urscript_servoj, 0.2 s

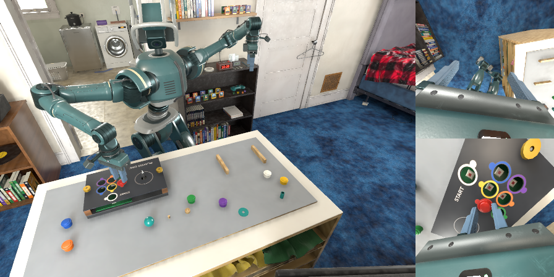R joints 70 121 -82 126 -87 76 87, 210 -497 947, 0 0 -100, -99 -14 -1, 31. L joints 128 69 -97 106 112 -113 71, 370 347 1172, 0 0 -100, 50 -86 0, 110. Torso joints 400. Base. Camera 841 -830 1573, -44 68 -58, 85 53 -2
servoj([1.2194, 2.1119, -1.4398, 2.2014, -1.5248, 1.3216, 1.5247]) # right
rq_move(183) # right
servoj([2.2388, 1.2079, -1.6911, 1.8551, 1.9597, -1.9783, 1.2413]) # left
rq_move(0) # left
set_torso([0.400])
set_base([0.000, 0.000, 0.0000])

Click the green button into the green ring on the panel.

servoj([1.2221, 2.0352, -1.3265, 2.1815, -1.4824, 1.4217, 1.5523]) # right
rq_move(179) # right
set_base([0.000, 0.000, 0.0001])
